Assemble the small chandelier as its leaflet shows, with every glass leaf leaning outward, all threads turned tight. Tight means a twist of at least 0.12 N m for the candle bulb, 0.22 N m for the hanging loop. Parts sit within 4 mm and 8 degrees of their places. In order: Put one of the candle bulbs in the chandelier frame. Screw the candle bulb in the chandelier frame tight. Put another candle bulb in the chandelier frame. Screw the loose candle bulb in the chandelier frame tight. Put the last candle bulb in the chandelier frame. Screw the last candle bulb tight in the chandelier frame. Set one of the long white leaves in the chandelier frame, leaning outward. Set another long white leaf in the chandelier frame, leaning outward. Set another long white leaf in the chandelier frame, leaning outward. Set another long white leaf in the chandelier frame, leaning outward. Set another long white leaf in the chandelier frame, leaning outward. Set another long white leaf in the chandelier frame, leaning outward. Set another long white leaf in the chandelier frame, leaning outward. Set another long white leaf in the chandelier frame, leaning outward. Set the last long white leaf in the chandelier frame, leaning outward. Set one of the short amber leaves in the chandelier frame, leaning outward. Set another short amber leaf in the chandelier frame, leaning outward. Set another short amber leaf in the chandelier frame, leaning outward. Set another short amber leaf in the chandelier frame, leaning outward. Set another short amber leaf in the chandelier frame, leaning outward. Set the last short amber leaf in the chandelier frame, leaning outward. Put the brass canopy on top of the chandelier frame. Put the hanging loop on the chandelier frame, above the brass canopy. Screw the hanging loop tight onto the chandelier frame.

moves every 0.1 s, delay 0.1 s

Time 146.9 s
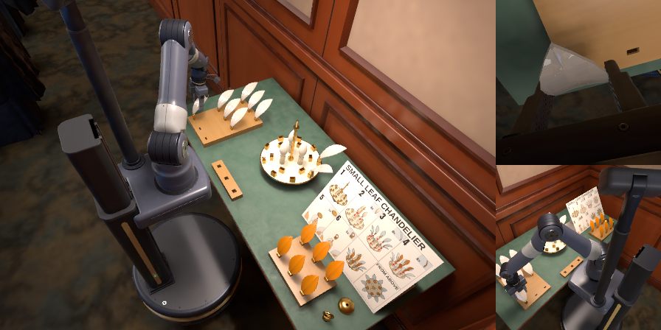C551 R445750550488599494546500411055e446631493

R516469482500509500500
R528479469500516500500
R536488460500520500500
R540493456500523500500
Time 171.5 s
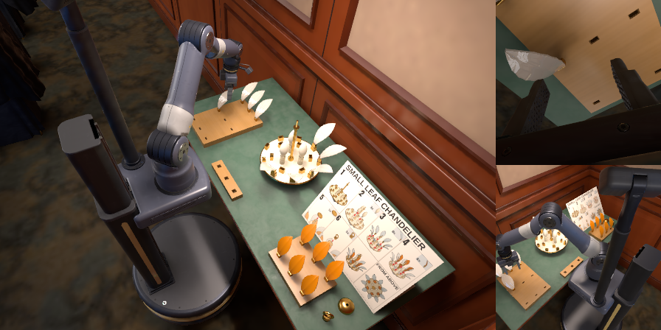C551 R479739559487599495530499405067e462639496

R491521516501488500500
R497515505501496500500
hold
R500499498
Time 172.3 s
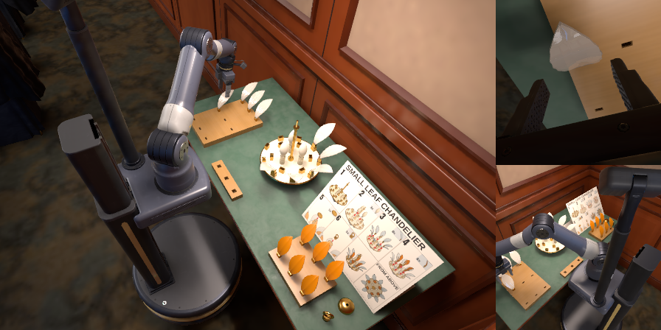C551 R476747567488599494547500412067e461645502

R498528497
R498524497500500500463
R499514498
hold
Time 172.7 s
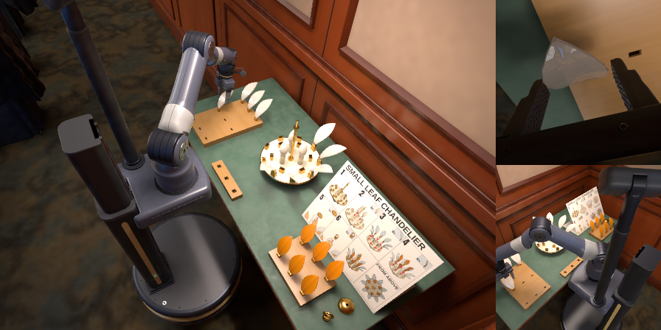C551 R475758566487599493547500412061e462650505

hold
R500497499
R500485499
R500472499
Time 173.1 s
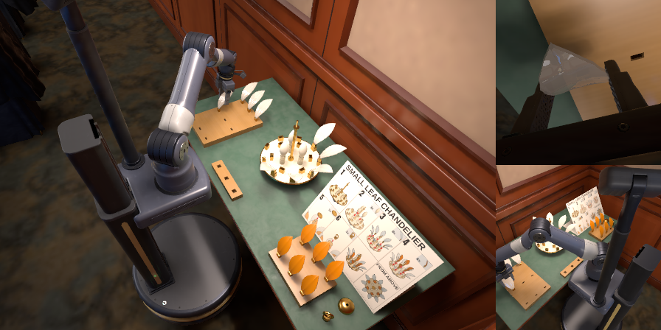C551 R475758566487599494547500412055e462649504

R501464498
R504463496500499500500
R516468489500496500500
R530477480500494500500
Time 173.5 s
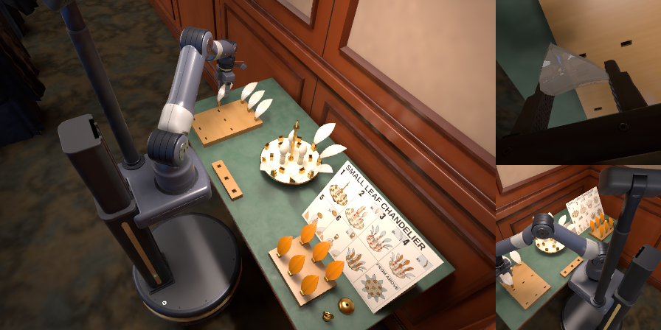C551 R477743565488599494548501412055e462641498

R542486473500491499500
R548492469500489499500
R551493467500489499500
R550494467500489499500
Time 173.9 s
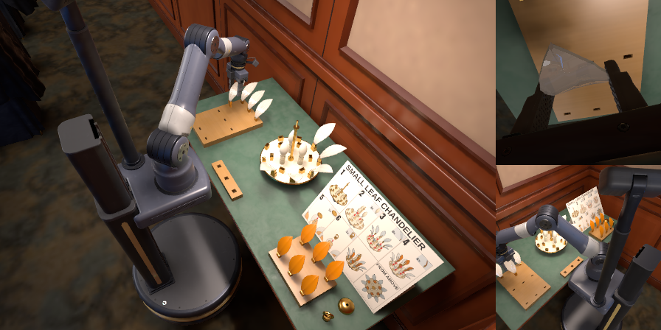C551 R496737553489599493560500420055e471637491

R551494467501489499500
R552494467501489499500
R551493467500488499500
R550494467500488499500
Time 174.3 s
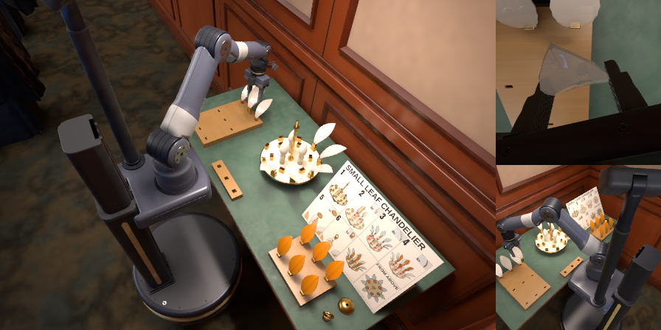C551 R518735539492599492573501431055e480636484

R551494467500489499500
R551494467500489500500
R551494467500489499500
R550494467500489499500
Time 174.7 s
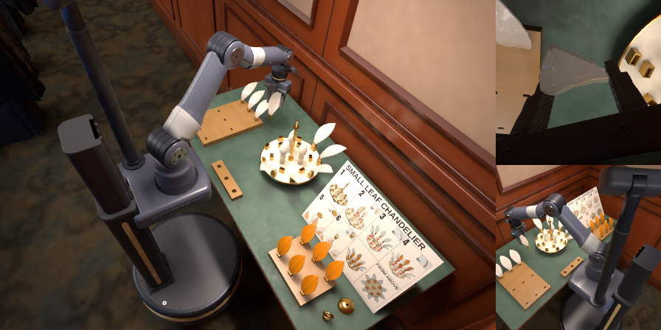C551 R541733525493599491584500445055e491639477

R550493467501489499500
R548495468501489499500
R536503476500492499500
R523510485500495500500
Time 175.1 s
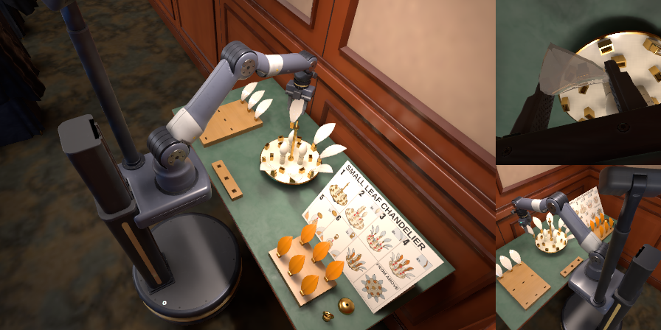C551 R562731512496600491591500459055e500645472

R511508493
R502502497500499499500
hold
hold
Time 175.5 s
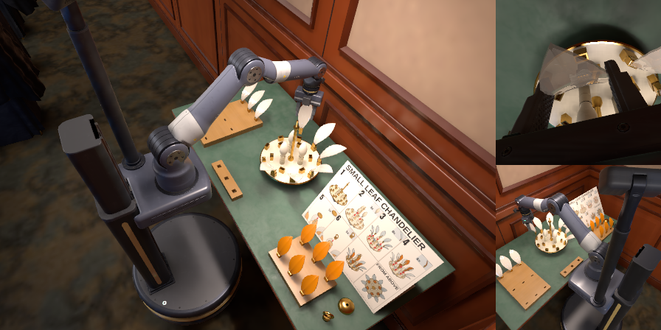C551 R567734509497600491593500463055e502647471

hold
hold
R499498499
hold
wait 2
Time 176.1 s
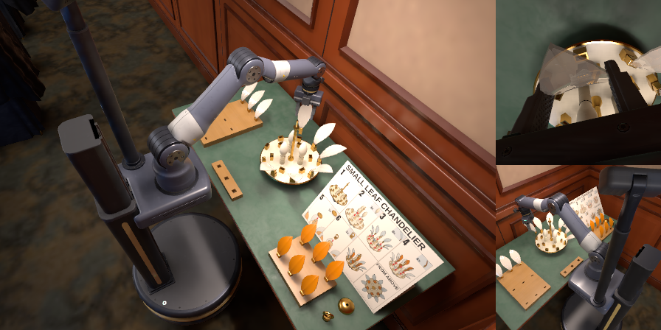C551 R566734509497600491593500462055e502647471

R499508499500500501500
R499517499
R499520499
R499516499
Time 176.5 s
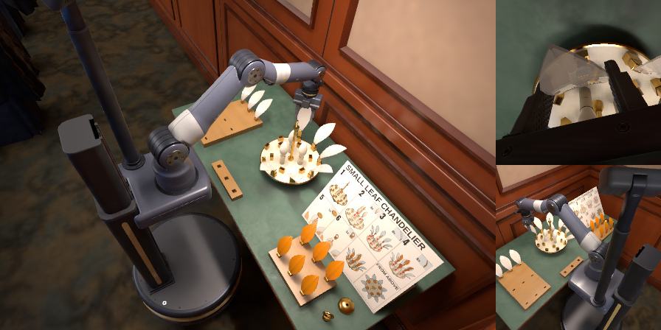C551 R566740509496599491593500462055e504649472

R499514499
R500513499
R500508499
hold
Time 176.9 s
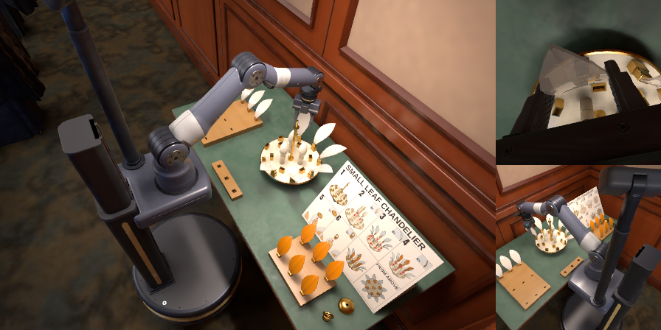C551 R566745510496599491593500462055e505652473

hold
R499502499499500500512
hold
R499500499500500500500
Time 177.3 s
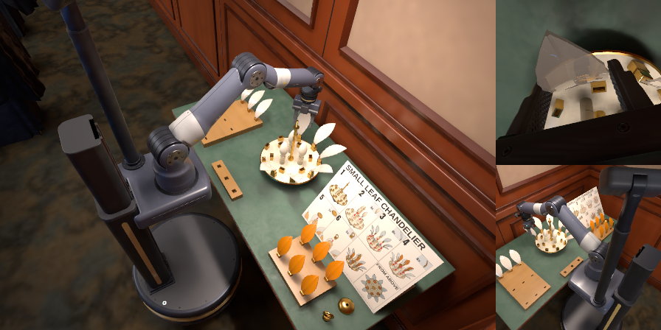C551 R566746510496599490593500462067e505652473

hold
R500491499
R500479500
R495469505500503500500
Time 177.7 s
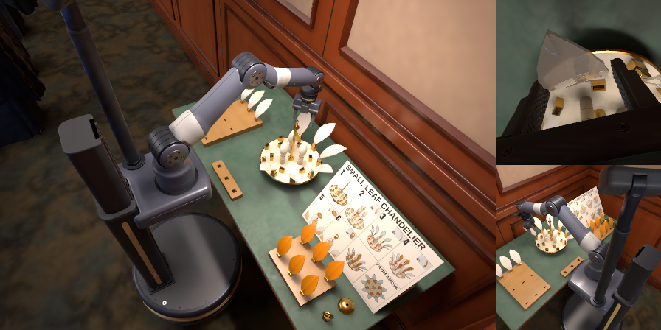C551 R567742510496599490593500462067e504651473

R486467513500507500500
R475474523500511500500
R464485532500516500500
R457494537499520501500
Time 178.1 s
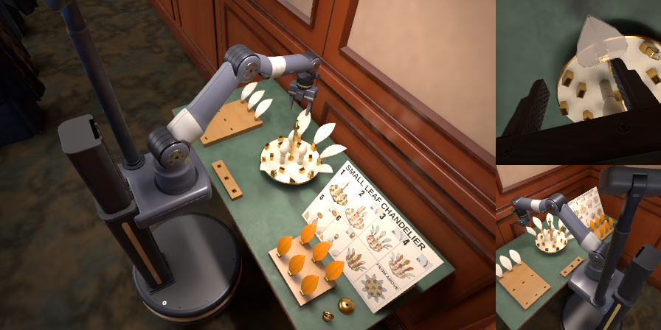C551 R556731519494599491585500447067e497644476

R456500539499521501500
R456505539500520501500
R456509538500520500500
R457513537500520501500
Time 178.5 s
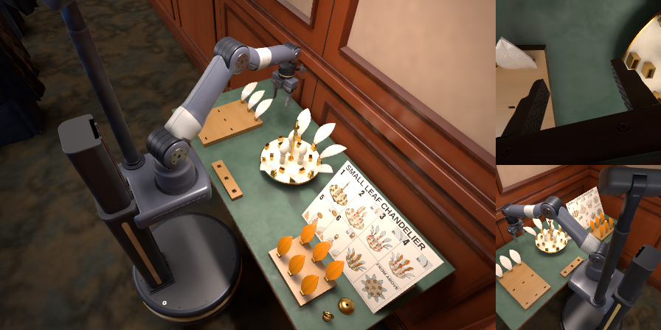C551 R537733537491599492565500424067e489644484

R458518536500519501500
R467523527500515501500
R482526513500508500500
R494521503
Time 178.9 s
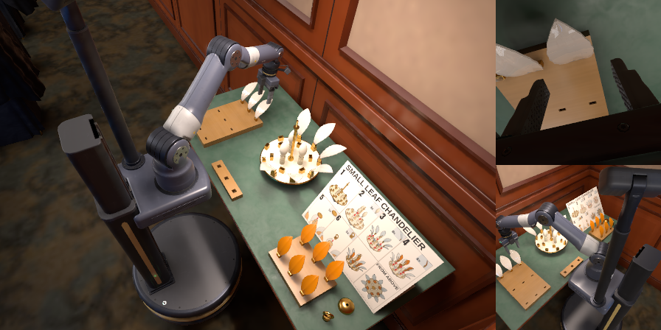C551 R523743549488599493547500412067e485648491

R498510499
hold
hold
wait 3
R500498498
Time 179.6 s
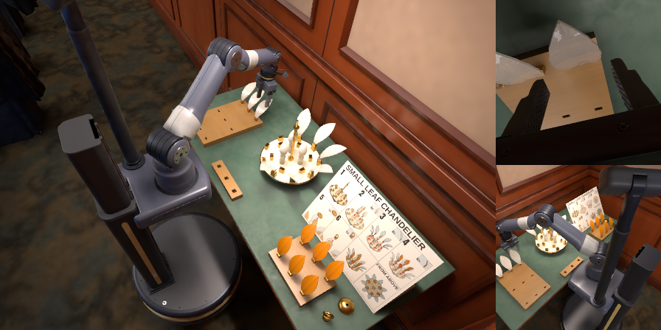C551 R523746549488599494547500412067e485649492

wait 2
R500499498
hold
R500501499
R499512499
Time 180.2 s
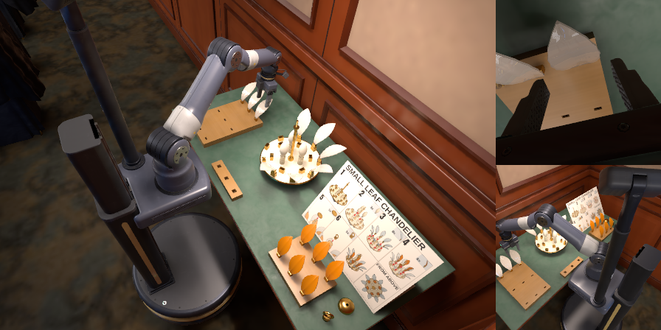C551 R523746548488599494547500412067e485649492

R498523498
R498528498
R498524498501500500463
R498514498
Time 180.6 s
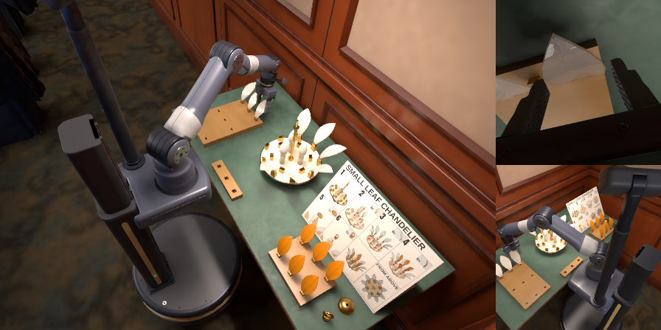C551 R523757548488599494547500412065e487654494

hold
R500499499500500500500
R500497499
R500485499
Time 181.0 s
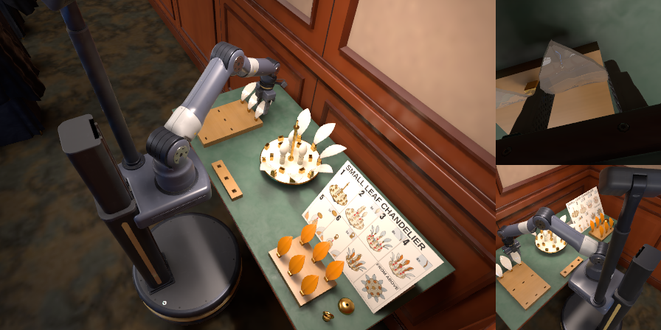C551 R522758548488599494547500412055e487655494

R500470499
R500462498500499500500
R499462494500495500500
R498469482500483500500
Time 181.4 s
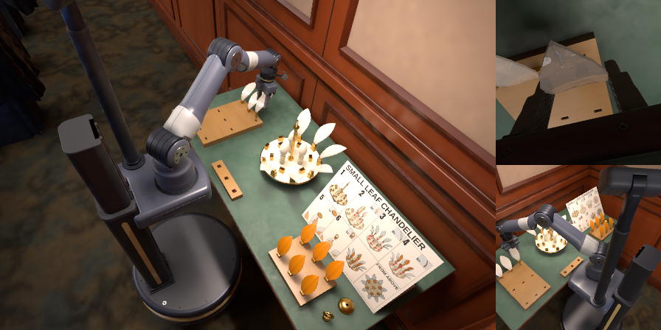C551 R522744547488599494550500413055e484647491

R497478468500470500500
R497487459500462500500
R496492456500458500500
R496494455500456500500
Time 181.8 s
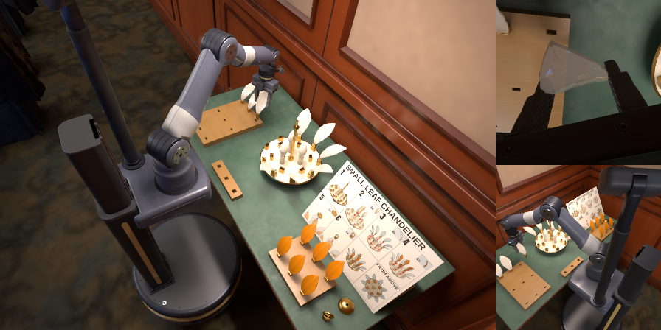C551 R521738532493599489587501451055e480635482

R496493454500455500500
R496493455500456500500
R496494456500456500500
R496494456500456500500
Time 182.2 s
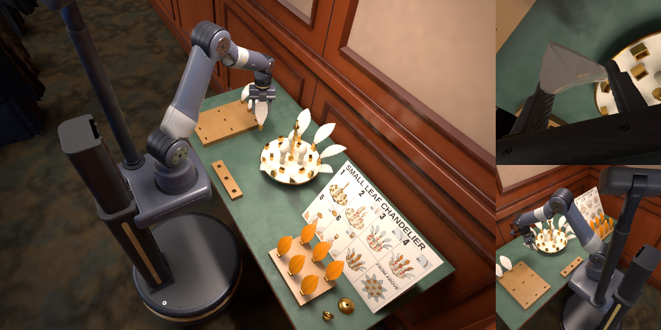C551 R520735512502599488599500516055e475624471

R496494456500455500500
R496494456501455500500
R496494457500456501500
R495493457500456501500
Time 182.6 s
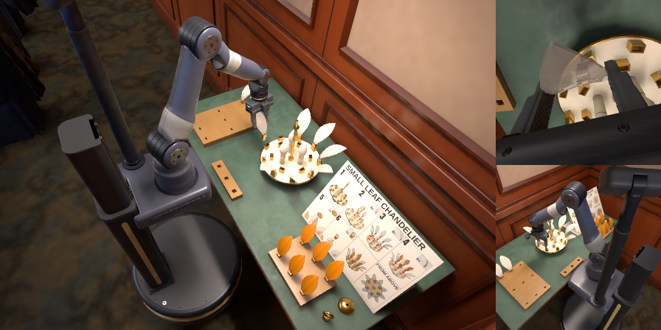C551 R518733493508599493567500574055e469615458

R495494457500455500500
R495494457500455500500
R495496459500458500500
R496503468500467500500
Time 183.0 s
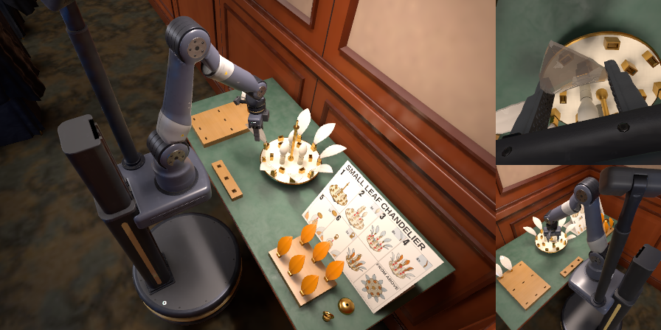C551 R516731475511599500508499600055e463610445

R497509479499477500500
R499507490499488500500
R500502497
hold
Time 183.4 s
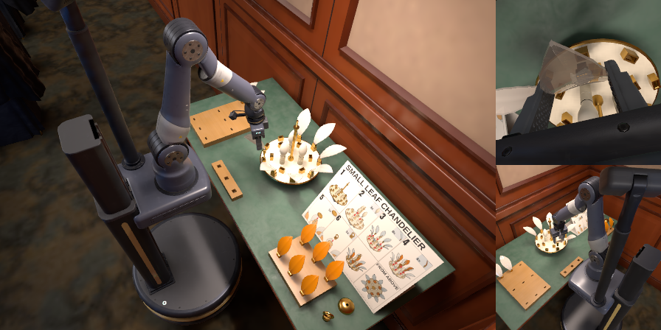C551 R516734470511599501486500599055e463610443

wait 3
R500501500
hold
R500500500
hold
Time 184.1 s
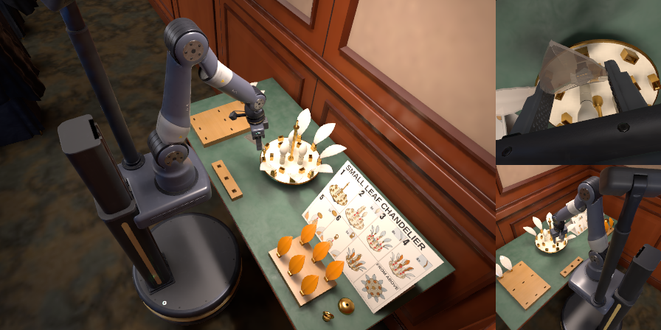C551 R516734470511599501486500599055e464610444

hold
R500508500
R500517500501500500500
R500519500
R500516500
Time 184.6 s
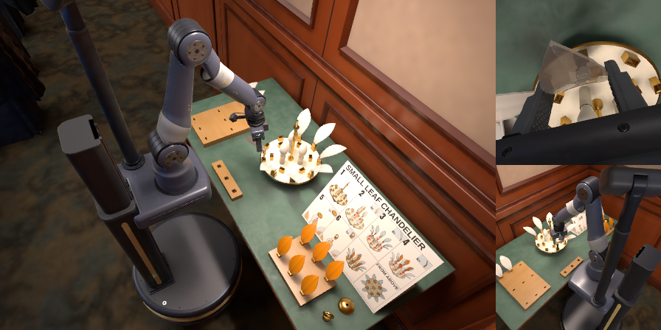C551 R516739470511599502486499599055e468612446

R500515500
R499513499
R500508499
hold
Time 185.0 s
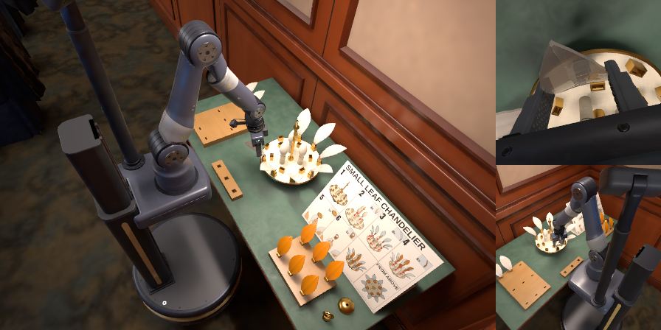C551 R516745470511599502486499599055e473614448

hold
R500502500500500500512
hold
hold
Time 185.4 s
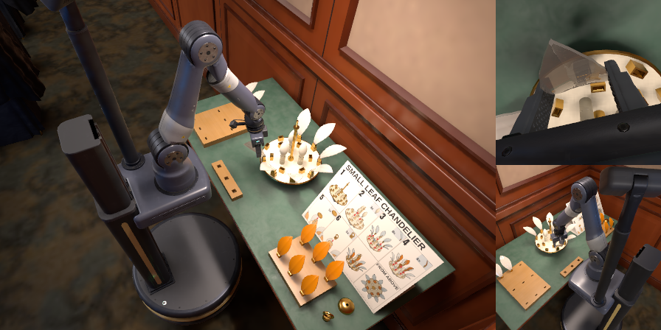C551 R516746470511599502486499599063e473614449

hold
R500497499
R499485499
R499474501500502500500
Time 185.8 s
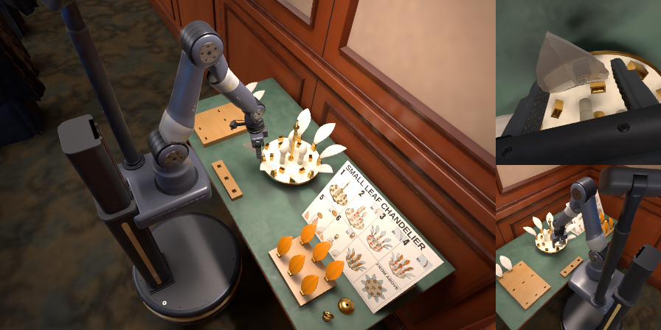C551 R516745470511599502486499599067e471613447

R498472512500511499500
R499477525500522500500
R500488537499531500500
R501499544499538500500
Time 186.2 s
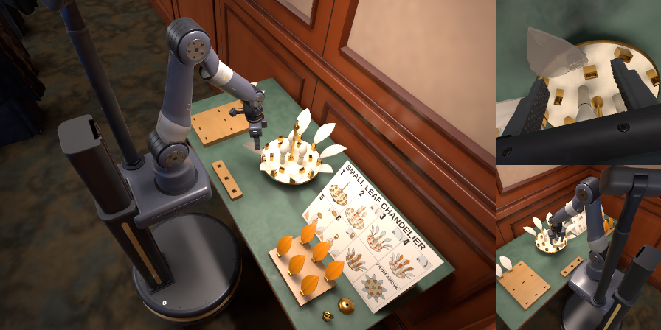C551 R515734478512599500509499600067e465611449

R501504548500542500500
R501504548500543500500
R500503549500543500500
R500503548500542500500
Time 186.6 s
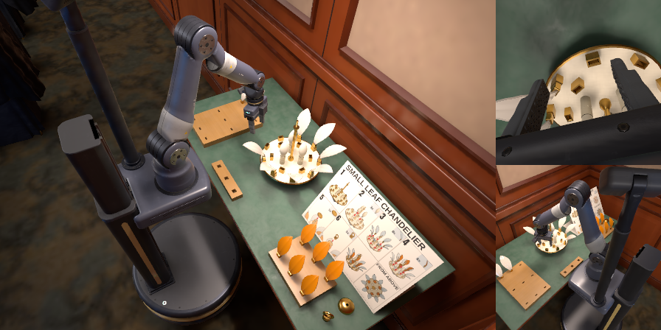C551 R516735499509599492566501575067e470618463

R499503548501541499500
R499503547500541499500
R500503548500542500500
R500503549500542500500
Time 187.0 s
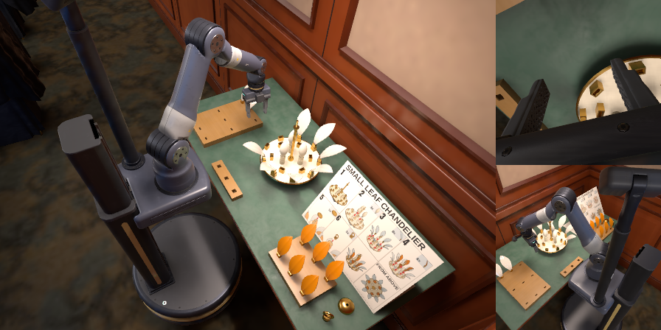C551 R515736520503599487598500522067e474627477

R499503549500542500500
R499503548501542500500
R500503549501542500500
R500503549500541500500
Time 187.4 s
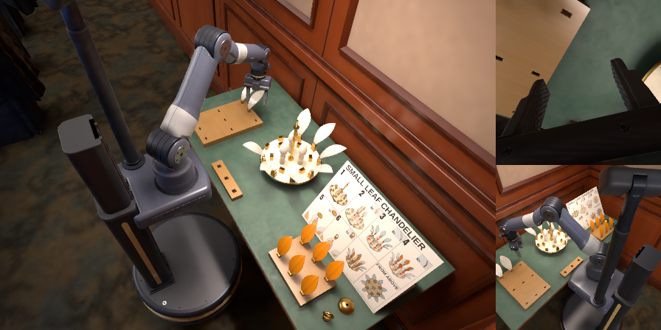C551 R515738542494599488591500459067e478641490

R500503549500542500500
R499505546500540500500
R499514531501527500500
R499521515501514500500
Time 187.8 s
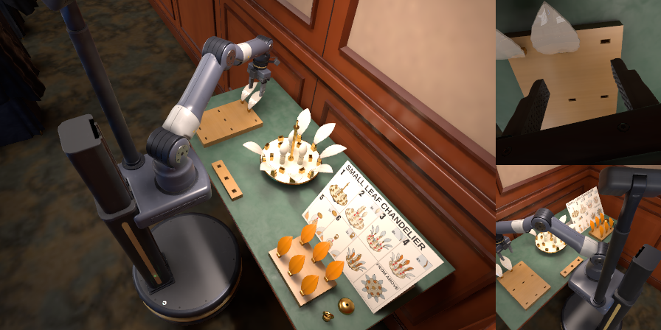C551 R515740563488599492553500415067e481657500

R499514505
R499504500501501499500
hold
R500499498500500500500
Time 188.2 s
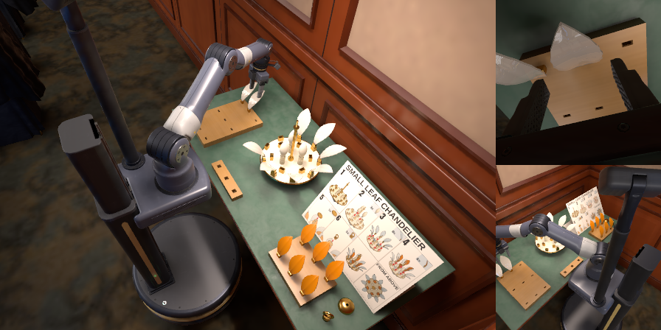C551 R514746566488599494547500411067e481659501

hold
hold
hold
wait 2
R499498498
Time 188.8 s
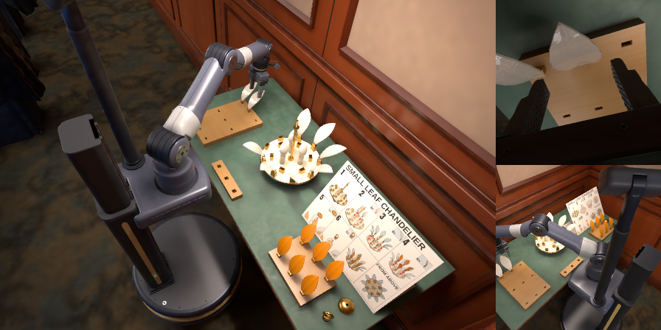C551 R514746565488599494547500411067e481659501

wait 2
R500499499
hold
R499506498
R498518498
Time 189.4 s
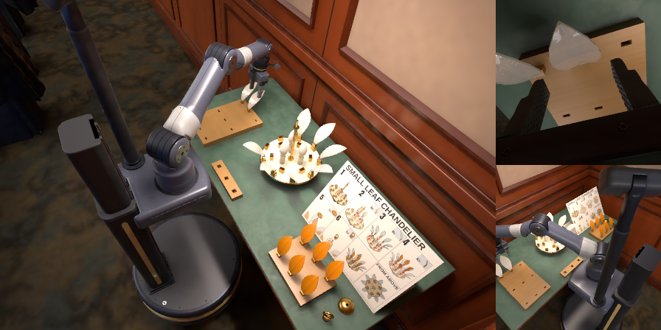C551 R514746565488599494547500411067e481659501

R498526498
R498527498
R498520498501500500463
R499509498
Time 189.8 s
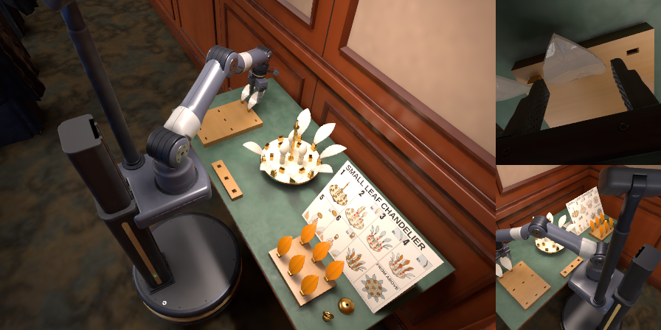C551 R514757565487599494547500412067e482664503

hold
hold
hold
hold
R500492499
